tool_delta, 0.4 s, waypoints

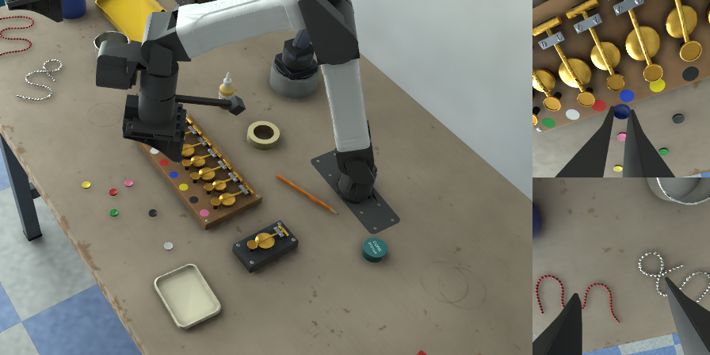R -342 842 1152, 1 100 0, 51 -1 -86, 75. L -67 890 822, -9 100 -1, 2 0 -100, 14. Camera 1676, 7 75 66, 100 -10 0

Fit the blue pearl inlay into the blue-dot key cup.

L509496506500500501497
